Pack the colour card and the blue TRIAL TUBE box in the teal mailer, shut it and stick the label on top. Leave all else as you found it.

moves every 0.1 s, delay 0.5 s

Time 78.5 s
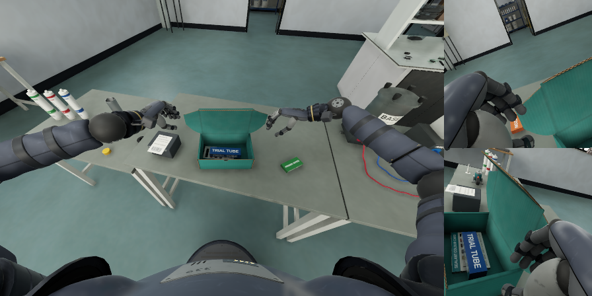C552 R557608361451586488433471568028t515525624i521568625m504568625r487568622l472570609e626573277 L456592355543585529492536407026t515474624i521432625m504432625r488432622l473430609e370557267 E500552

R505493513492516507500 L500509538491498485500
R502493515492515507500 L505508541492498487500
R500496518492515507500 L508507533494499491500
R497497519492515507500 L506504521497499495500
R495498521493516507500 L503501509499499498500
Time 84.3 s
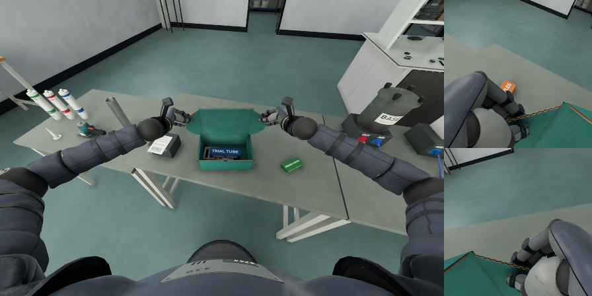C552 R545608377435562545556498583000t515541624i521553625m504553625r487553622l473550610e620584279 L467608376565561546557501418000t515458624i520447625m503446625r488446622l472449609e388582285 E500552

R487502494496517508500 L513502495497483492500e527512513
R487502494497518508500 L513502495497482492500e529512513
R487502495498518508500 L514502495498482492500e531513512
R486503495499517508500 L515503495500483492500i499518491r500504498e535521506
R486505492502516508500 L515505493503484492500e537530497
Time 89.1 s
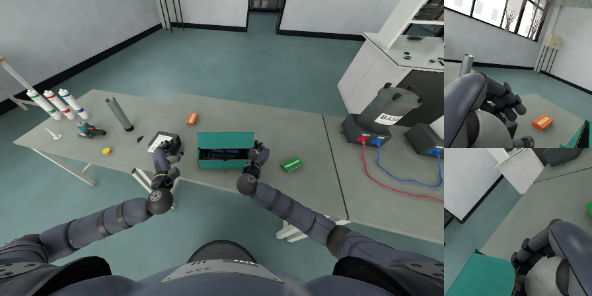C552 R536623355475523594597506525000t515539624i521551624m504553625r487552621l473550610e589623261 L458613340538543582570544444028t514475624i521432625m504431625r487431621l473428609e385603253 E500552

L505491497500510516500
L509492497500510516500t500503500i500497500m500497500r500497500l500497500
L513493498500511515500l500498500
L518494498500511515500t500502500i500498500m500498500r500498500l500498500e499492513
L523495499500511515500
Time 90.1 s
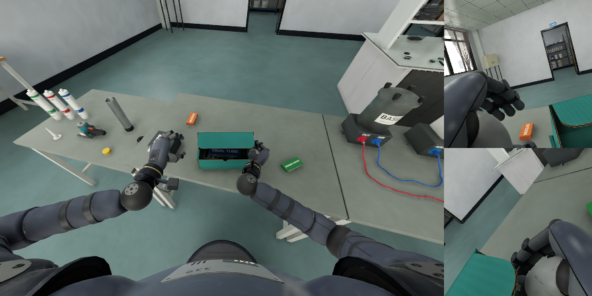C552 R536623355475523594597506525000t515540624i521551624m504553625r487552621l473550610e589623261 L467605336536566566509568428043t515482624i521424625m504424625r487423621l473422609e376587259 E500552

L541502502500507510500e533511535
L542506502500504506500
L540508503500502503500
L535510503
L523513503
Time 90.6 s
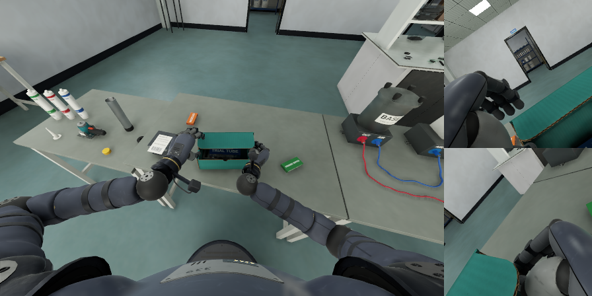C552 R536623355475523594597506525000t514540624i517551624m504553625r487552621l473550610e589623261 L486604336528575560476566429046t515483624i521423625m504423625r487422621l472420610e387592275 E500552

L512515503e510507501
L504515502e503503499
L501512502e500503497
L500507501
hold
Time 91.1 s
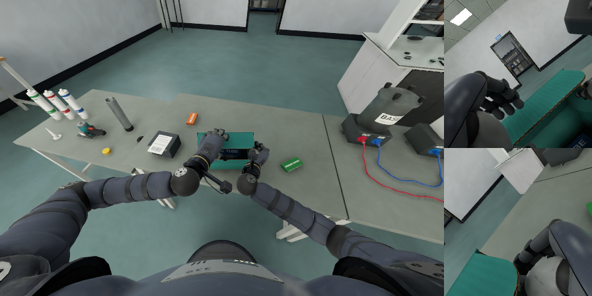C552 R536623355475523594597506525000t514539624i517551624m504553625r487552621l473550610e588623261 L505609337526577559469564430047t515484624i521422625m504422625r487422621l472420610e404601285 E500552

hold
Rt504523491i502490496m500493497r501498499
Rt501506498i501498499m500498499r500499500
Rt500499500i499501500m500501500r500501500l500501500
Rt500498500i499502500m500502500r500502500l500503500
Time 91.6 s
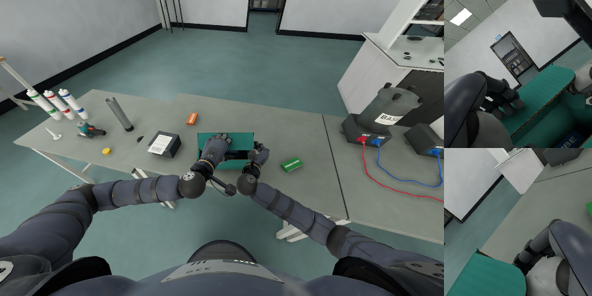C552 R536624355475523594597506525000t514539624i518552624m504553625r487553621l473550610e589623261 L506614338526576559469565430047t515484624i521422625m504422625r487422621l472420610e405603285 E500552

Rt500497500i499503500m500504500r500504500l500504500
Rt500495500i499505500m500507500r500508500l500506500
Rt500494500i500510501m500509500r500509500l500513500
Ri502508501m500506500 Lm501500501
Rt501497500i502504501
Rt501499500i503501500
R500500497
R500498488i502500500e498506487
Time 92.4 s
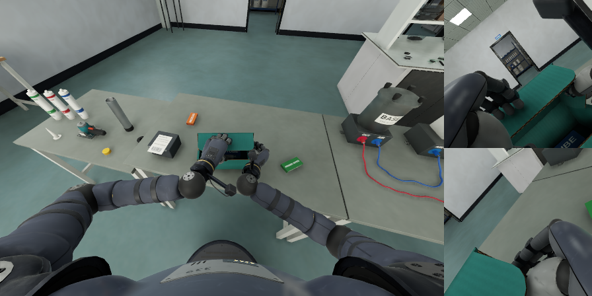C552 R536625355474525593597506525009t514534624i517557624m504559625r487559622l473555610e588623261 L506614338526576559469565430047t515484624i521422625m504422625r487422621l472420610e405603284 E500552

R504495479499500499500e501507478
R513492477497497496500e516499478 Lm499500500
R524491481495494492500e534488484
R533491491493492489500e545478492
R536491500492490487500m500499500e547471497
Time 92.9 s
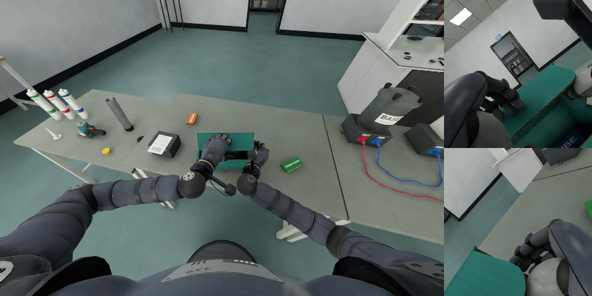C552 R536625354474525593597506525018t515530624i520563625m504564625r487564622l473565610e588624259 L506614338526576559469565430047t515484624i521422625m505423626r487422621l472420610e405603284 E500552

R530492506492489487500e542469501 Lm500500499
R523493508491489487500t500501500i500499500r500499500e533470506
R516493510491490486500e525474510
R509494512491490486500l500499500
R504495514491490487500m500499500 Lm500501500
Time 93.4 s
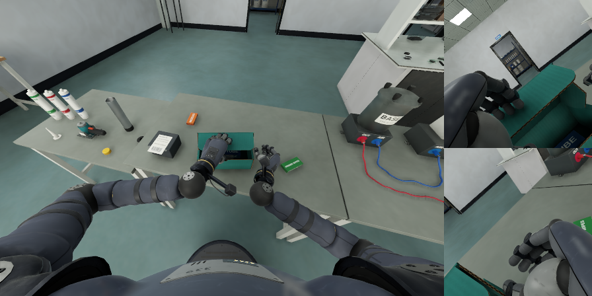C552 R547621345470537588594496534018t515530624i521563625m504564625r487564622l473565610e606616252 L506614338526576559469565430047t515484624i521422625m504422626r487422621l472420610e405603285 E500552

R502496515491489487500t500501500r500499500
R501496515491489486500i500499500
R501496516491490486500t500502500r500499500l500499500
R501496516491490487500t500506498i500497499m500498499
R500496515491489487500t500501500i500499500m500499500r500499500 Lm501502501
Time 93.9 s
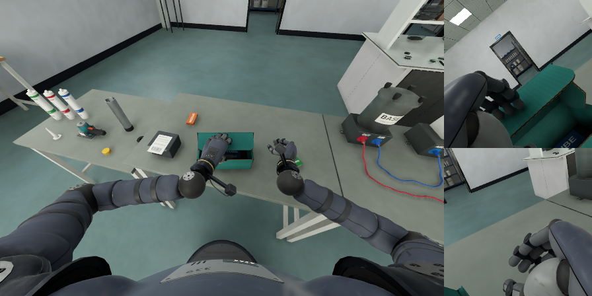C552 R556618349466559574582481553016t515531624i521562625m504563625r487563622l473565610e618603257 L506614338526576559469565430047t515484624i521422625m504421625r487422621l472420610e405603284 E500552

R500496515491489486500t500504499i500498500m500498500
R500496515491490486500t500497501i500502501m500500501r500499500l500499500e500484520
R500496516491490487500t500503499i500499499m500499499
R500496516491489487500t500498501i500499500m500499500r500499500l500499500 Lm500501500
R499496515491489487500t500503499i500497499m500498499
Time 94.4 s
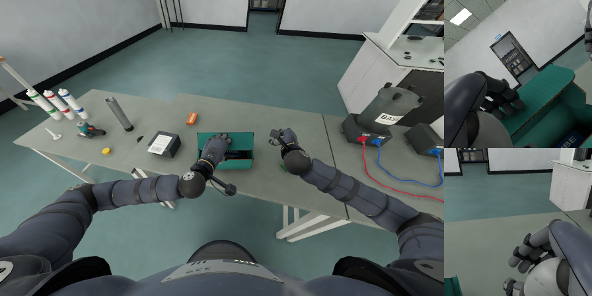C552 R557617357470578555564473572010t515535624i521560625m504561625r487562622l473564610e620595266 L506614338526576559469565430047t515484624i521422625m504422625r487422621l472420610e405603284 E500552

R499497515491489487500t500498501i500501501m500501501r500499500l500499500
R498497515492489487500t500504499i500499500m500499500
R496498515493487488500t500498500i500501500m500501500r500499500l500499500 Lm499501499
R493499514493486489500t500504499i500498499m500498499r500499500
R491500513494485491500t500498501i500501500m501500500r500498500l500498500
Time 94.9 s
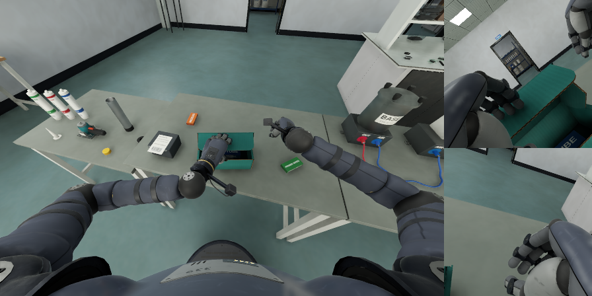C552 R557615365482592536541474587009t515535624i521559625m504559625r487561622l473562609e619588277 L506614338526576559469565430047t515484624i521422625m505422626r487422621l472420610e405603284 E500552

R489500512495483493500t500504499i500498500m500498500r500499500l500499500
R487501510496482494500t500499501i500498501r500499500l500498500
R485502509496482496500t500504499i500498500r500499500l500499500
R484503509497481498500t500497501i500500501
R483503508497481499500t500501500i500498500r500499500
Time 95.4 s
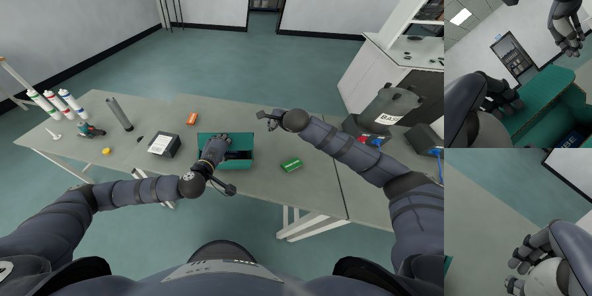C552 R555615372497598520514481597006t515537623i521558625m504559625r487559622l473561609e614583286 L506614338526576559469565430047t515484624i521422625m504423625r487422621l472420610e405603284 E500552

R483503508497481499500t500498501i500499500l500499500 Lm501500500
R483503508498481499500t500503499i500497499r500499500
R482504508498481499500t500499501i500499500r500496500l500495500
R482504507497481499500t500504500i500495500m500496500r500495500l500494500e488493513
R480503507497481499500r500495500
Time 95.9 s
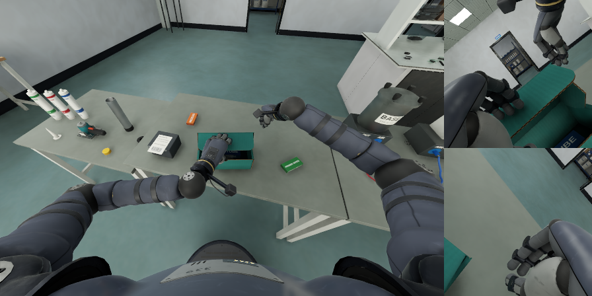C552 R548616377500599512479488597005t515538624i521557626m504557625r487557622l472559609e610580292 L506614338526576559469565430047t515484624i521422625m504423625r487422621l472420610e405603284 E500552

R475503507498481499500t500505500m500496500
R467504506498481499500t500503499m500499500
R457502504498483499500t501513495i499492497m500497499 Lm500500501
R449503500498485499500t503523489i499486494m501494497
R447504497498487499500t502514495i499490497m500497499
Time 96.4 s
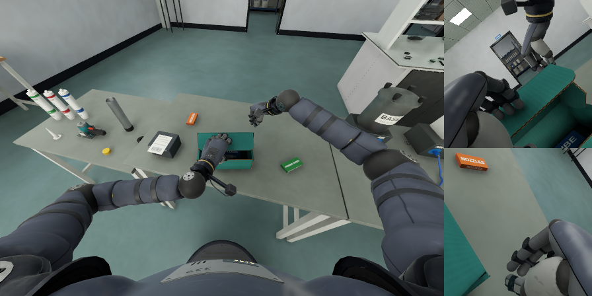C552 R538618381499600506446494584000t515539624i521553626m504555625r487553622l472554610e603577299 L506614338526576559469565430047t515484624i521422625m504422625r487422621l472420610e405603284 E500552

R454506494498489499500t501503499i500495498m500501500 Lm499500500
R473510489499493499500t501500500i499497499
R490512487i500497499
R499508491t501503499
hold
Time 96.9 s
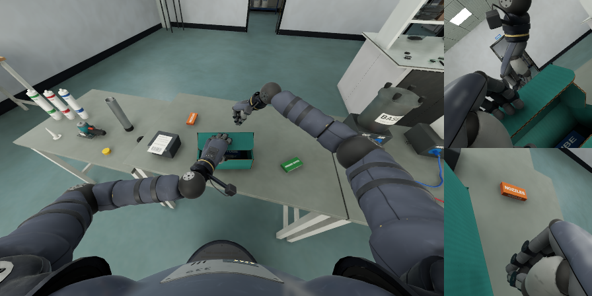C552 R516620383499600501422498563000t514545623i521552626m504551624r487551622l472553609e585577308 L506614338526576559469565430047t515484624i521422625m504422626r487422621l472420610e405603284 E500552

hold
hold
R497501498i500500499 L499504497500497500500
R495503496 L500508495500494500500
R496504495 L502512494499492500500m501501500
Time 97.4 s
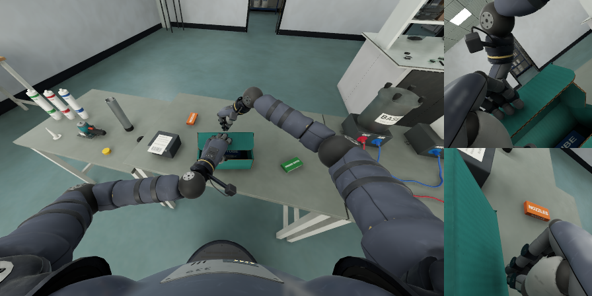C552 R506624378500600500417500556000t514541624i521550625m504552624r487551622l472553609e581580309 L506614338526576559469565430047t515484624i521422625m503422625r487422621l472420610e405603285 E500552

R498504496t501503499 L503514496499491500500
R500503497 L503515497500490500500m501502500
R501503497 L503515499500490500500
R501503498 L503515501500491500500m500502500
R500502498 L502514503500493500500m499502500
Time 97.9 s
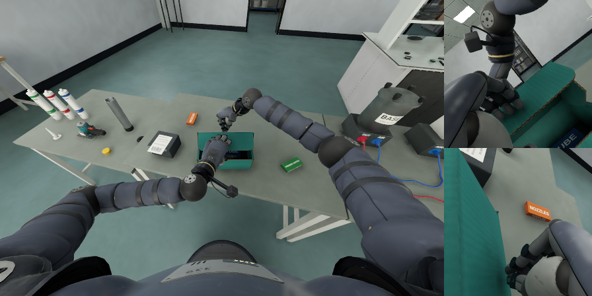C552 R505624377500600500417500556000t514541624i521549625m504552624r487551622l472553609e581580308 L506616336523576561473565429047t515484624i521422625m503421626r487422621l472420610e409607283 E500552

R500502498i501501500e503498500 L502513505e507503501
R500502498 L501513507m499501500
R500502499 L501512509
R500502499 L501511509499500500500m500499500
R500502499 L502510510
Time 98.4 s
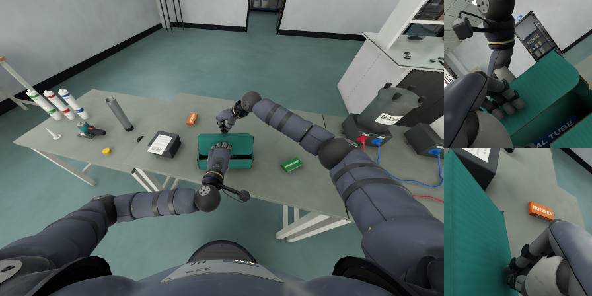C552 R505626376500600500417500556000t513541624i521549625m504552624r487551622l472553609e582581308 L507623336512576564486565425047t515484624i521422625m505422625r487422621l472420610e418614279 E500552

R500503498t502509497i500498499m500498500 L502511509m500498500r500499501
R500504498t503511495i499497498m500497499 L501512507r500498501
R500505497t504524488i498489494m500494497 L501513504m500497501
R501507495t506534481i498483491m501491496 L501512501m500496501
R501509494m501492496 L501511498
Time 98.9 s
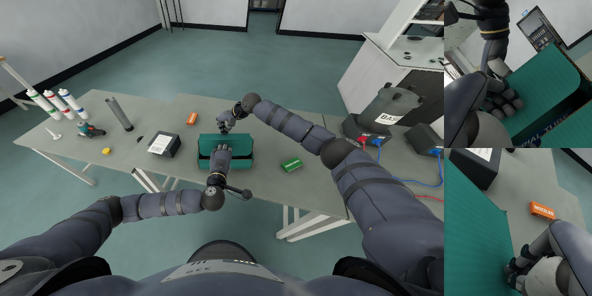C552 R505627375500600500417500556000t513541624i522549625m504552624r487551622l472553609e583581308 L508629339511576564488565425046t515484624i521422625m504425625r487423621l472420610e419614280 E500552

R502510494t507530483i498483491 L501510496m500495501
R502511496 L500508496
R502510497i500481490 L500504499
Rt508528484i499481490 Lm500495501r500501500
R502508498499500499500t506521489i500485493m501492496 L501499502m500494501
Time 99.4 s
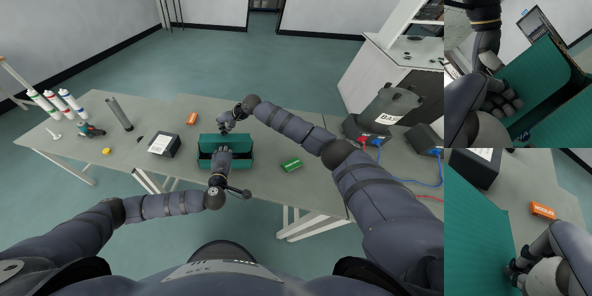C552 R505627373500600501417499556000t512547621i520548625m504552625r487551622l472553609e584582307 L508635340511576564488565425046t515484624i521422625m504424625r487421622l472420610e420616278 E500552

Rt505513494i500490496m500494497 Le500497504
R502508498t504505497i502495498m500496498 Lm500493501
Rt504496500i504500500m500498499
Rt502495500i502500500m500499500
Lm500493501
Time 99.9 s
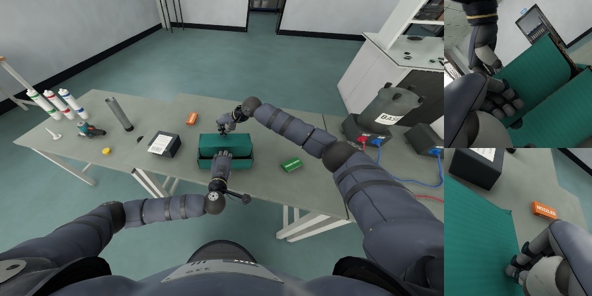C552 R505628373499600501418499557000t512549621i520549625m504554626r487551622l472553609e585583307 L508638338511577563487564425046t515484624i521422625m504424625r487422622l472420610e420617277 E500552

hold
R500509496 L500499501
R500511496 L500499499m500493501
R501512495499499499500 L500495494m500493501
R501511495 L498488492499500500500
